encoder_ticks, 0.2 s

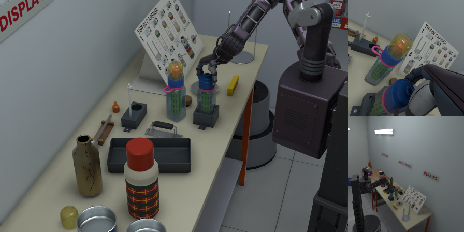R joints 133 33 -130 132 71 -69 117, 442 -107 1027, 0 1 -100, 95 -30 0, 51, tips 13 7 104, 20 71 105, 5 71 105, -8 34 48, -18 35 43. Torso joints 651. Base. Camera -338 1240 2030, 45 -66 -60, -83 -56 -1
3565,2418,565,3552,2855,1260,3374,51,13,7,104,20,71,105,5,71,105,-8,34,48,-18,35,43,651,0,0,2048

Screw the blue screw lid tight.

3561,2399,572,3537,2886,1233,3408,36,15,29,101,19,59,104,5,60,103,-8,35,47,-18,36,42,651,0,0,2048
